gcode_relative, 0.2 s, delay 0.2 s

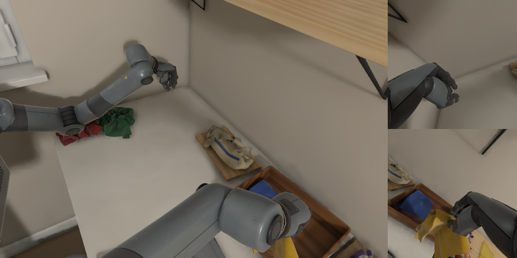R 704 -331 222, 17 4 -98, 96 23 18, 0, tips 17 42 121, 24 57 124, 6 58 124, -13 53 121. L 691 370 179, 17 11 -98, -83 -52 -20, 10, tips 17 -34 123, 25 -60 124, 6 -60 125, -14 -61 121. Camera 405 -538 740, 31 70 -64, 92 -38 3

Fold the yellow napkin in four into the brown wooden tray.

T1 G91 G1 X0.0 Y0.0 Z0.0 A0.0 B0.0 C0.0 S0.6
T2 G91 G1 X-0.1 Y0.6 Z-0.5 A0.0 B0.0 C0.0 S10.2
